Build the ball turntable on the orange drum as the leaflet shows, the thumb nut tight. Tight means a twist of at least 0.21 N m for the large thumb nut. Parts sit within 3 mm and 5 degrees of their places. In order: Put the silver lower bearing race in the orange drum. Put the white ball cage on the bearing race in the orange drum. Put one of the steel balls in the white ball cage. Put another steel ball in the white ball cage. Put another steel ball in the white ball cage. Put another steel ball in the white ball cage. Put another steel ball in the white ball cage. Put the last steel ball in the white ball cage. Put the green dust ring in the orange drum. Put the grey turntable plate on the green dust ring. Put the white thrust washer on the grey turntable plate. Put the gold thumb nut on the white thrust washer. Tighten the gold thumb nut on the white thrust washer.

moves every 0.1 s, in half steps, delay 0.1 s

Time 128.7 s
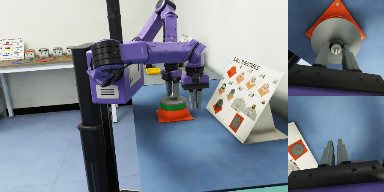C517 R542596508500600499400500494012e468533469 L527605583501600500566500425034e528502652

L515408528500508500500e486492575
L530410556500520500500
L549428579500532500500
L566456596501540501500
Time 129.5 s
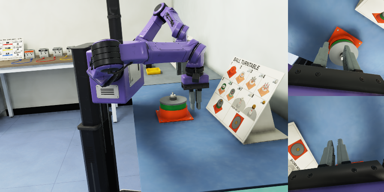C517 R542596508500600499400500494012e468533469 L544586606500600499538499407040e527509684

L605538569501546499500
L609550556501544499500
L612560548501544499504
L610570535501544499500
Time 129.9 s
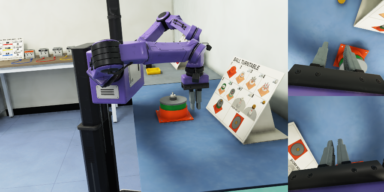C517 R542596509500600499400500494012e468533470 L562592617500600499512499401044e531521694

L604580524501546499500
L597586514501544499500
L587592508501542499500
L571594501500536497500e542556476
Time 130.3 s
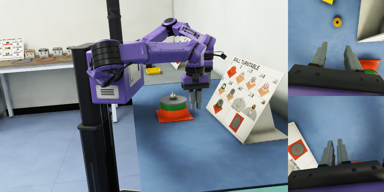C517 R542596509500600499400500494012e468533470 L580606622499600500485500401044e538530693

L555594497500530497500
L534582496500520497500
L520564497499512499500
L507538498
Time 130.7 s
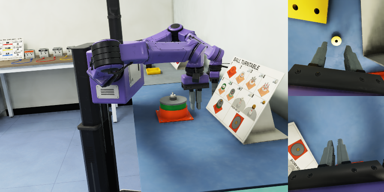C517 R542596509500600499400500494012e468533470 L589621622499600501469501405044e545539688

L503518500
hold
hold
hold
L501512499
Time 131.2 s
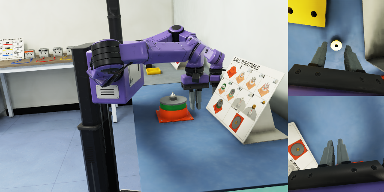C517 R542596509500600499400500494012e468533470 L589624621500600500468500405044e546541688

L501526499
L501536499
L500534500
L500524500
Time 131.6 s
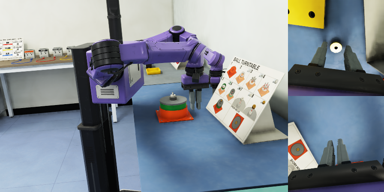C517 R542596508500600499400500494012e468533470 L590628621500600500468500405044e547542687

L500512500500500497500
hold
L499500501
hold
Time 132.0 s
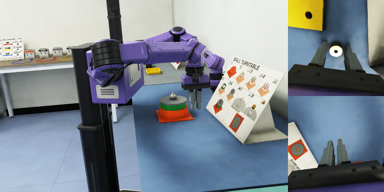C517 R542596508500600499400500494012e468533470 L590631621501600500468500405044e548543686

L500498500500500500481
hold
hold
L500500500
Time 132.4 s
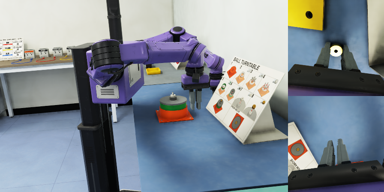C517 R542596509500600499400500494012e468533470 L590631621501600500468500405029e547543686

L500498500
L500486500500500500494
L500474500
L500464500
L499464501
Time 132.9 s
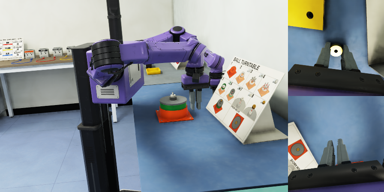C517 R542596509500600499400500494012e468533470 L590629621501600500468500405029e547542687

L499476501
hold
L500498500
hold
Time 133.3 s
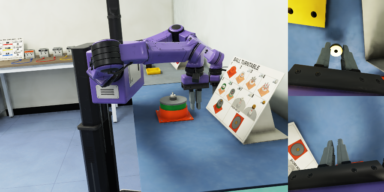C517 R542596508500600499400500494012e468533470 L589624621501600500468500405029e546540687

hold
L492480500500498500500e495498509
L483458500500496500500
L462436500500488500500
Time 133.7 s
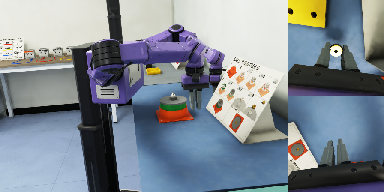C517 R542596508500600499400500494012e468533470 L589624621501600500468500405029e546540687

L439426497500478500500
L415424491501468501500
L399426482500462503500
L390430470500458503500e469448506
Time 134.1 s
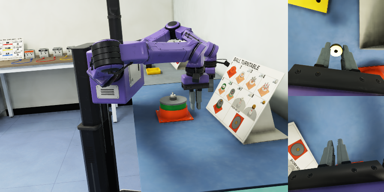C517 R542596509500600499400500494012e468533470 L581612621502600500478500402029e541534692

L386434458500458503500e472444495
L385438447500456503500e475438477
L387442439500456503500e478432460
L391448429501456501500e479428444
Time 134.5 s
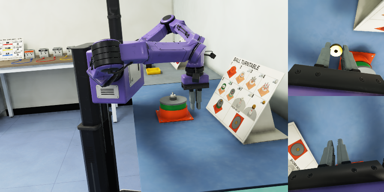C517 R542596509500600499400500494012e468533470 L562600614501600500503500400029e536524692

L392454422501456501500e480426428
L396464412500456503500
L400472405499456501500
L408494402499460501500
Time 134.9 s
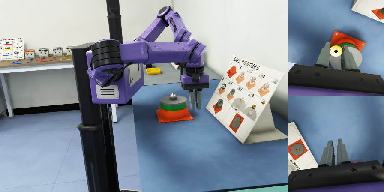C517 R542596509500600499400500494012e468533470 L543592601501600501529501404029e532511680

L420514405499464501500
L443536429499474501500
L468544456
L488534483
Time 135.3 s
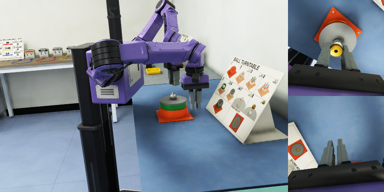C517 R542596508500600499400500494012e468533470 L529593585500600501550501413029e529503661

hold
L500504500
hold
hold
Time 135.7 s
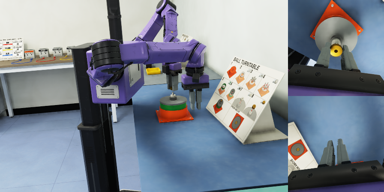C517 R542596509500600499400500494012e468533470 L528597583500600500551500414029e530503657

hold
hold
L499510501
L499518501
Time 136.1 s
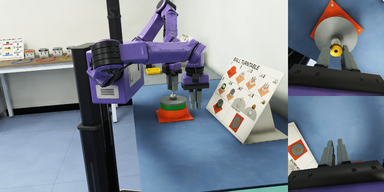C517 R542596508500600499400500494012e468533470 L528597583500600500551500414029e530503657

L499524501
L500522500
L501516501
hold
